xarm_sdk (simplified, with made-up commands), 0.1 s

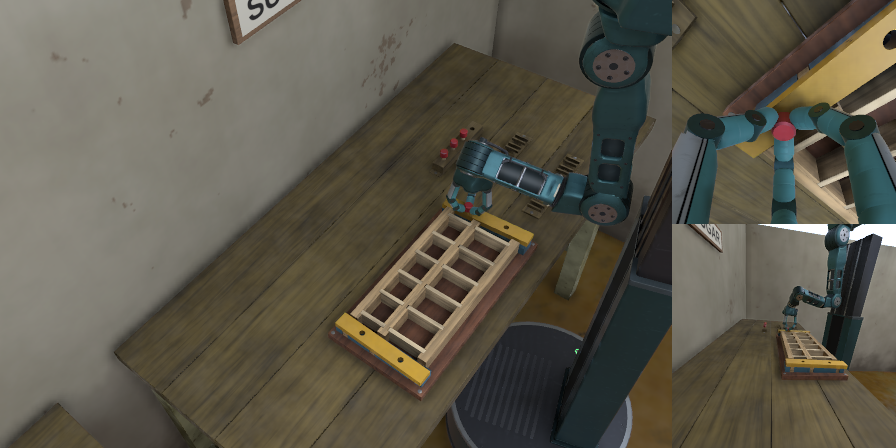R 293 -70 73, 4 -1 -100, -7 100 -1, 14, tips 0 -15 150, 13 7 150, -14 8 151. Base. Camera 102 968 1260, 30 -57 -77, -92 -39 -7
arm.set_servo_cartesian([293.1, -70.4, 72.9, -179.3, 2.3, -175.8])
arm.set_gripper_position(78)
arm.move_thumb(0.0, -14.8, 150.5)
arm.move_index(12.7, 7.3, 149.9)
arm.move_middle(-13.8, 8.0, 150.8)
base.move(0.0, 0.0, 0.0)

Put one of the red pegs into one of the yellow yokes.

arm.set_servo_cartesian([292.9, -70.3, 72.8, -179.7, 1.6, -175.8])
arm.set_gripper_position(67)
arm.move_thumb(0.0, 8.1, 136.9)
arm.move_index(-15.2, -8.6, 129.4)
arm.move_middle(15.1, -9.9, 129.3)
base.move(-0.1, 0.0, 0.0)
